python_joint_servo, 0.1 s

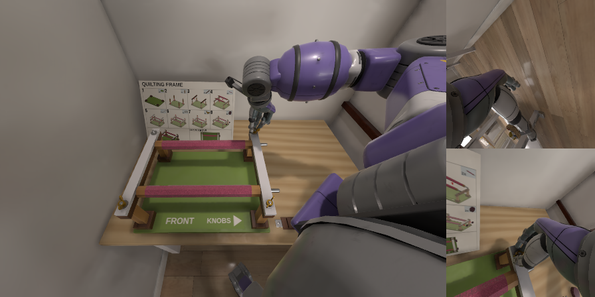R joints 127 83 -113 123 64 -96 125, 382 -406 955, -2 18 -98, 10 -98 -18, 17, tips 15 30 125, 23 63 125, 6 63 125, -10 40 66. L joints 15 26 -95 31 98 -33 73, -196 247 483, -65 -65 -40, 31 -70 64, 96, tips 15 12 123, 21 -106 124, 4 -106 125, -13 -107 122. Torso joints 446. Base. Head -40 50. Camera 139 -50 1326, 49 -42 -76, -64 -76 0
right.servo_j([2.215, 1.457, -1.965, 2.150, 1.113, -1.677, 2.179])
right.gripper.move(0.017)
right.move_thumb(0.015, 0.030, 0.125)
right.move_index(0.023, 0.063, 0.125)
right.move_middle(0.006, 0.063, 0.125)
right.move_ring(-0.010, 0.040, 0.066)
left.servo_j([0.262, 0.446, -1.662, 0.534, 1.705, -0.575, 1.278])
left.gripper.move(0.096)
left.move_thumb(0.015, 0.012, 0.123)
left.move_index(0.021, -0.106, 0.124)
left.move_middle(0.004, -0.106, 0.125)
left.move_ring(-0.013, -0.107, 0.122)
torso.move(0.446)
base.move(0.000, 0.000, 0.000)
head.move(-0.700, 0.868)

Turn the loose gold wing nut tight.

right.servo_j([2.217, 1.477, -1.958, 2.168, 1.092, -1.657, 2.101])
right.gripper.move(0.015)
right.move_thumb(0.016, 0.032, 0.125)
right.move_middle(0.006, 0.062, 0.125)
